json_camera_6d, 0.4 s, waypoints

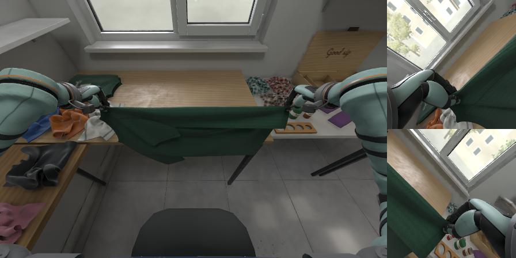R 329 -79 452, 0 44 90, 0 -90 44, 0, tips 13 30 105, 18 41 105, 3 40 105. L -306 -77 451, 0 44 90, 0 90 -44, 0, tips 13 -29 105, 18 -41 105, 4 -42 105. Base. Head 0 46. Camera 1388, 0 -62 -78
{"right": {"position": [0.329, -0.079, 0.452], "rotation": [-1.000, -0.004, -0.002, 0.003, -0.897, 0.442], "gripper": 0.000, "thumb": [0.013, 0.030, 0.105], "index": [0.018, 0.041, 0.105], "middle": [0.003, 0.040, 0.105]}, "left": {"position": [-0.306, -0.077, 0.451], "rotation": [1.000, -0.001, 0.004, 0.003, 0.896, -0.444], "gripper": 0.000, "thumb": [0.013, -0.029, 0.105], "index": [0.018, -0.041, 0.105], "middle": [0.004, -0.042, 0.105]}, "base": [0.000, 0.000, 0.000], "head": [0.000, 0.800]}

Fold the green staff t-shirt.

{"right": {"position": [0.330, -0.076, 0.448], "rotation": [-1.000, -0.004, -0.001, 0.003, -0.898, 0.439], "gripper": 0.000, "thumb": [0.019, 0.069, 0.081], "index": [0.014, 0.015, 0.088], "middle": [0.005, 0.028, 0.097]}, "left": {"position": [-0.306, -0.075, 0.447], "rotation": [1.000, -0.001, 0.004, 0.003, 0.898, -0.441], "gripper": 0.000, "thumb": [0.019, -0.070, 0.080], "index": [0.014, -0.015, 0.089], "middle": [0.004, -0.029, 0.097]}, "base": [0.030, 0.001, 0.000], "head": [-0.001, 0.800]}
